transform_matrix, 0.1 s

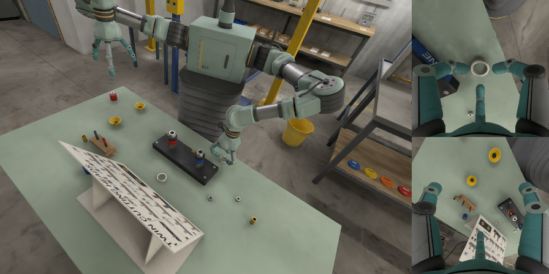R 345 -350 310, 0 0 -100, 0 100 0, 142, tips 0 -82 147, 71 41 147, -71 41 147. L 388 168 23, 0 -1 -100, -95 32 0, 47, tips 0 31 132, 27 -16 132, -27 -16 132. Base. Camera 955 161 685, -70 -11 -71, -29 95 13
right matrix: -1.000 0.001 0.001 0.345 0.001 1.000 -0.003 -0.350 -0.001 -0.003 -1.000 0.310; gripper: 0.142; thumb: 0.000 -0.082 0.147; index: 0.071 0.041 0.147; middle: -0.071 0.041 0.147
left matrix: -0.325 -0.946 -0.003 0.388 -0.946 0.325 -0.010 0.168 0.010 -0.001 -1.000 0.023; gripper: 0.047; thumb: 0.000 0.031 0.132; index: 0.027 -0.016 0.132; middle: -0.027 -0.016 0.132
base: 0.000 0.000 0.000

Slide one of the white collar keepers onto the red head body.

right matrix: -1.000 0.001 0.001 0.345 0.001 1.000 -0.004 -0.350 -0.001 -0.004 -1.000 0.310
left matrix: -0.325 -0.946 -0.003 0.389 -0.946 0.325 -0.010 0.167 0.011 -0.001 -1.000 0.015; thumb: 0.000 0.032 0.133; middle: -0.028 -0.016 0.132
